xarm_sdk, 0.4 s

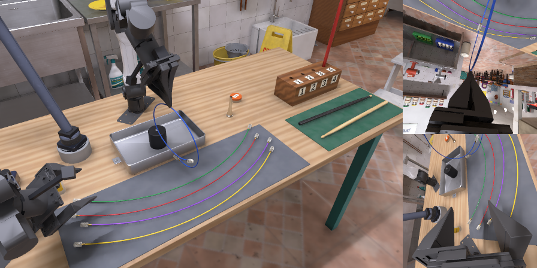R 234 -210 158, 16 78 -60, 77 -48 -42, 75. L 349 21 264, 66 -34 -67, 46 89 0, 0. Camera 651 -559 695, -27 73 -63, 94 35 0
right.set_servo_cartesian([234.3, -209.7, 158.0, -145.1, -43.0, 32.7])
right.set_gripper_position(850)
left.set_servo_cartesian([349.1, 20.9, 264.5, -179.6, 47.7, 153.1])
left.set_gripper_position(0)

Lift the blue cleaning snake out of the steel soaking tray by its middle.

left.set_servo_cartesian([358.4, -26.6, 212.4, -179.3, 46.0, 150.6])
